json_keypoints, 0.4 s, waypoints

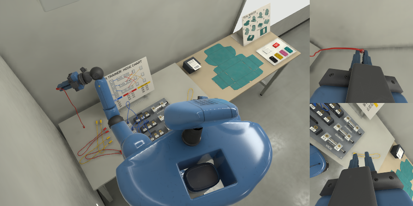R 434 -279 255, 60 30 -74, 79 -37 50, 22. L 596 515 552, 10 94 -33, 43 25 87, 12. Base. Camera -262 286 1586, 49 -20 -85, -32 -95 4
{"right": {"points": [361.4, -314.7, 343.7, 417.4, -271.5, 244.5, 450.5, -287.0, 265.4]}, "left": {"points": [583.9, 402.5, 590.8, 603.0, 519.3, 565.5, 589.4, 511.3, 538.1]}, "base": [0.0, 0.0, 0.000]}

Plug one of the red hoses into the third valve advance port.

{"right": {"points": [361.1, -314.7, 344.7, 417.1, -271.4, 245.5, 450.2, -286.9, 266.4]}, "left": {"points": [584.8, 402.6, 591.1, 601.4, 517.9, 560.9, 592.7, 512.8, 543.4]}, "base": [0.1, 0.1, -0.001]}
